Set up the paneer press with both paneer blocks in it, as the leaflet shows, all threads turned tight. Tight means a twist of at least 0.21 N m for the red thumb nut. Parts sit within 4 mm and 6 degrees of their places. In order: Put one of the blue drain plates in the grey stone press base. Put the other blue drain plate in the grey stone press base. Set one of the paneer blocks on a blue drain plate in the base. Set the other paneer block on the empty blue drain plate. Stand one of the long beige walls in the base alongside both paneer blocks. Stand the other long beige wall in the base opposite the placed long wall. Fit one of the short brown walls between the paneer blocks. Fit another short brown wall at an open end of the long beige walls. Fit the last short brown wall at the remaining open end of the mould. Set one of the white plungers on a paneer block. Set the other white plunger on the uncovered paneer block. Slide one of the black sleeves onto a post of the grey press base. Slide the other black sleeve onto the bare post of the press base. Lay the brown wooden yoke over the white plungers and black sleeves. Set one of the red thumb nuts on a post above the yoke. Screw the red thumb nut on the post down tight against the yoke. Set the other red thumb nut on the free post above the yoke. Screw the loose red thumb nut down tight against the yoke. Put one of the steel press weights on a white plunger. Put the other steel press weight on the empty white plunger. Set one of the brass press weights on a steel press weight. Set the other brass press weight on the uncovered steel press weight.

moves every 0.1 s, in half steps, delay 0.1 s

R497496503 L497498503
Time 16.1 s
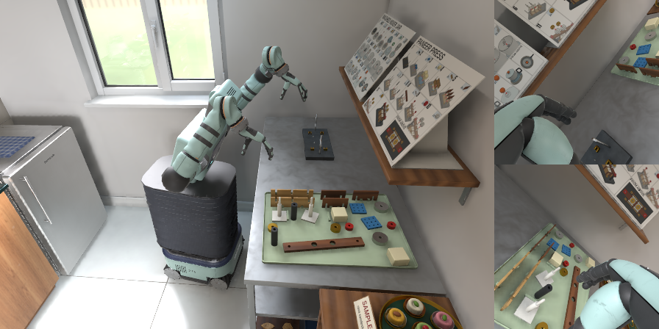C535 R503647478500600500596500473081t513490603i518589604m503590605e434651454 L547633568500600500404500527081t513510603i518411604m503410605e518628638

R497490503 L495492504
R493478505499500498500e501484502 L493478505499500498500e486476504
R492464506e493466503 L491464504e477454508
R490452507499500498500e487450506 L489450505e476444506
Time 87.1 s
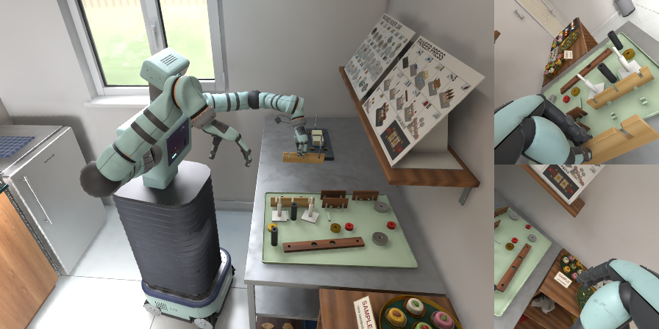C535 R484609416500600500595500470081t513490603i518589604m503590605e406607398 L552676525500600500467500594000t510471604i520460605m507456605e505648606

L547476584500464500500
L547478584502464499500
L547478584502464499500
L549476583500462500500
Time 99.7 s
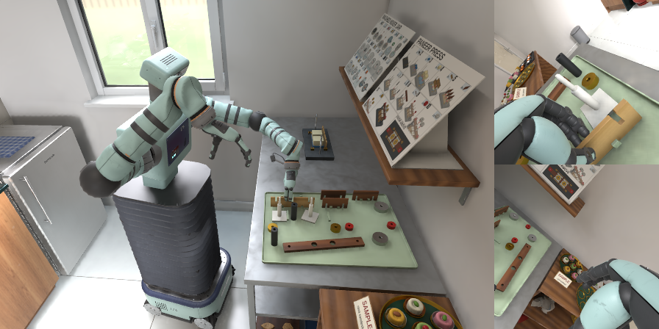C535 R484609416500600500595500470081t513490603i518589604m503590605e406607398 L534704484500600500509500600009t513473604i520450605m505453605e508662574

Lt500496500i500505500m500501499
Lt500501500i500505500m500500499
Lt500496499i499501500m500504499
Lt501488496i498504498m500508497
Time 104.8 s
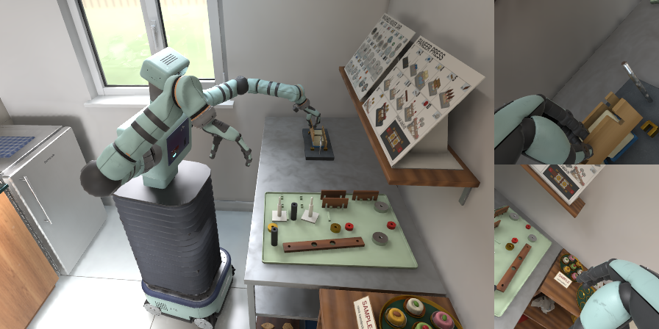C535 R484609416500600500595500470081t513490603i518589604m503590605e406607398 L579687601500600500401500510001t513469604i519455605m505456605e488639633

hold
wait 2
L497496497
hold
hold
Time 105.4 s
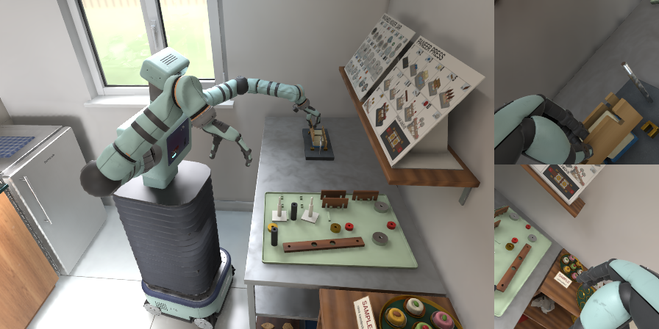C535 R484609416499600500595500470081t513490603i518589604m503590605e406607398 L579687601500600500401500510001t513469604i519455605m505456605e488640633

hold
L497500499504504500500
L497502497510506498500
L497502497
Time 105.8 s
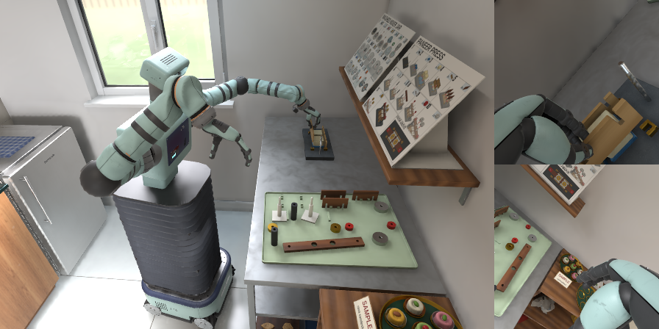C535 R484609416500600500595500470081t513490603i518589604m503590605e406607398 L579687601501600503401500512001t513469604i519455605m505456605e488640633

L497504499
L497514499
L498524501
L500526500
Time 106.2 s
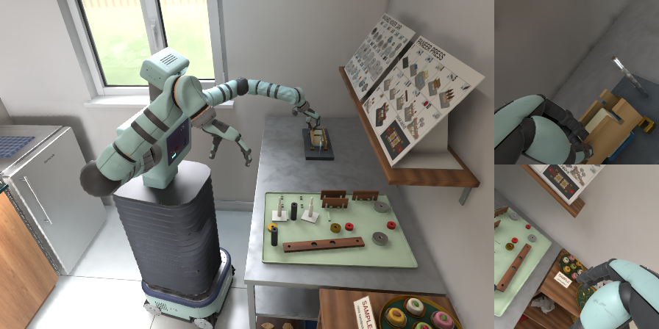C535 R484609416500600500595500470081t513490603i518589604m503590605e406607398 L579691600501600505401501513001t513469604i519455605m505456605e488641633

L500524500502500499500
L500518500
L499512498
L497504497
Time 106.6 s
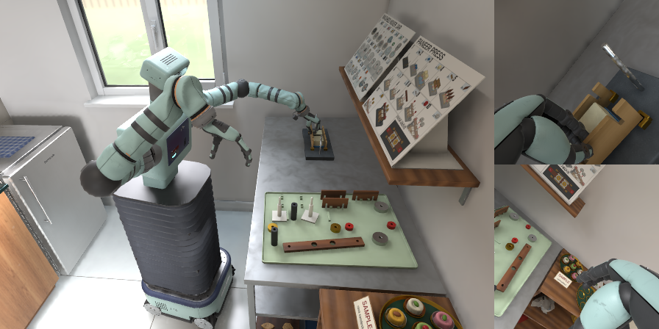C535 R484609416499600500595500470081t513490603i518589604m503590605e406607398 L580696600501600505401501513001t513469604i519455605m505456605e489643632

L496500495
L497500499496500500500
L499504503494500501500
L497504503494500501500
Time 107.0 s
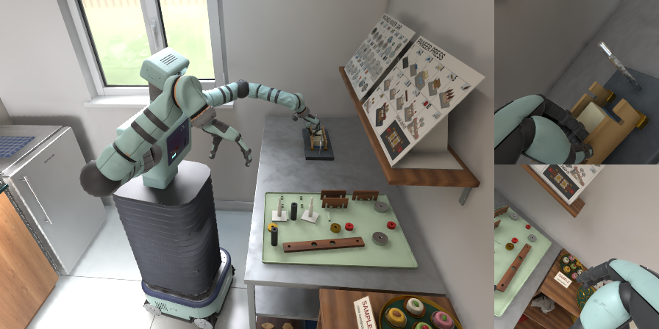C535 R484609416500600500595500470081t513490603i518589604m503590605e406607398 L580697600501600503401501513001t513469604i519455605m505456605e489644632

L497502503
hold
hold
hold
L498498501t501491497i499504499m500505498
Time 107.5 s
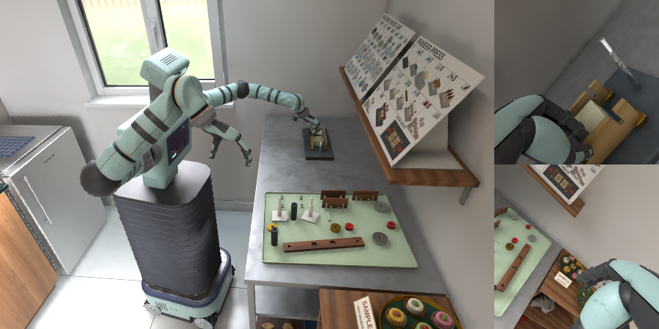C535 R484609416500600500595500470081t513490603i518589604m503590605e406607398 L580698600501600501401501513001t513469604i519455605m505456605e489645632

L498500501t501500500i500501500m500501500
Lt500501500i500499500m500499500
Lt500501500i500499500m500498500
L497496499t500501499i500498499m500498499
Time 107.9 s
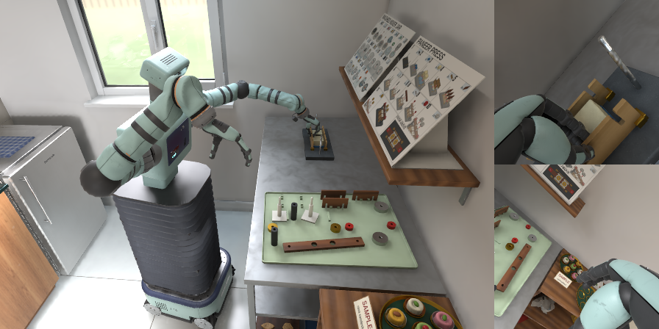C535 R484609416500600500595500470081t513490603i518589604m503590605e406607398 L580699601501600501401501513004t513471604i519454605m505455606e489645632

Lt500502500i500497500m500497500
Lt500508500i500491500m500489500
L497494499t500513501i501486501m500485500
L497486499i501487500m500486499
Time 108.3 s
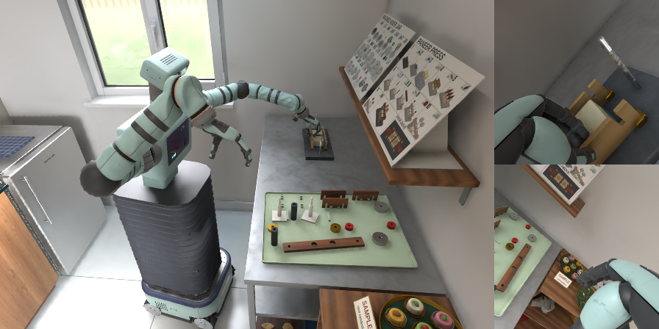C535 R484609416500600500595500470081t513490603i518589604m503590605e406607398 L580699600501600501401501513016t513476604i519448605m505447606e489645632

L498474501t500507500i501491500
L498464501
L496460502m500499500
L497472499
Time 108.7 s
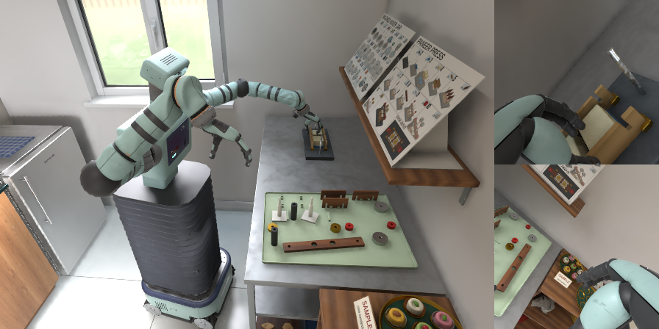C535 R484609416500600500595500470081t513490603i518589604m503590605e406607398 L580693601501600501401501513035t513485604i520437605m505436605e488643632

hold
hold
hold
B504502495
B514508481
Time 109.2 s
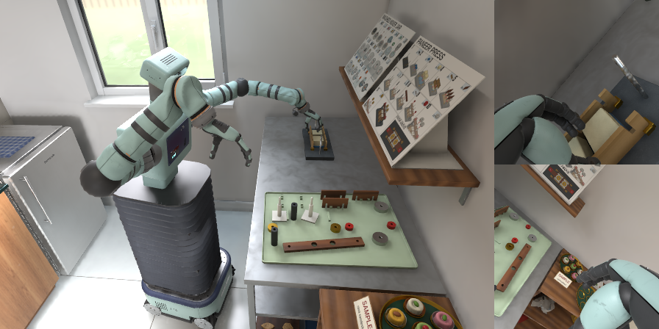C535 R484609416499600500595500470081t513490603i518589604m503590605e406607398 L580691600501600501401501513036t513485604i520437605m505436605e488642633

B527514464
B536518452
B536519451
B529516461
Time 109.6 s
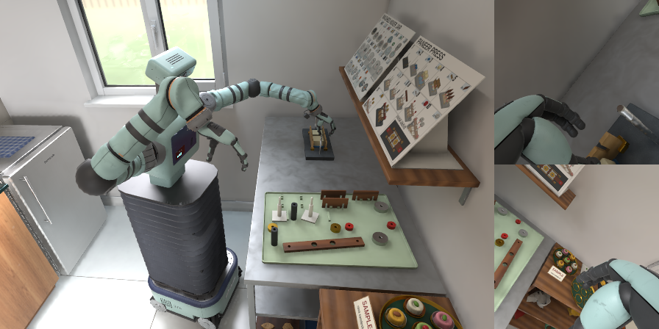C535 R483608410500600500592500461081t513490603i518589604m503590605e406607400 L597691584502600501403501523036t513485604i520437605m505436605e510642625

B517509479
hold
L477480501
hold
